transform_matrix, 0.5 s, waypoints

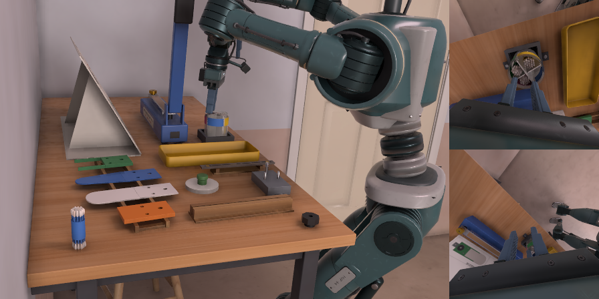R 532 -210 240, 0 -1 -100, -97 -24 0, 28. L 502 -24 101, 7 4 -100, -32 95 1, 28. Base. Camera -140 1199 438, 41 -85 -32, -89 -45 6
right matrix: 0.240 -0.971 -0.002 0.532 -0.971 -0.240 -0.009 -0.210 0.009 0.004 -1.000 0.240; gripper: 0.028
left matrix: -0.944 -0.322 0.074 0.502 -0.320 0.947 0.036 -0.024 -0.081 0.011 -0.997 0.101; gripper: 0.028
base: 0.000 0.000 0.000

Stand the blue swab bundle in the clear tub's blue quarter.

left matrix: -0.931 -0.359 0.065 0.451 -0.357 0.933 0.038 0.009 -0.075 0.012 -0.997 0.128; gripper: 0.042
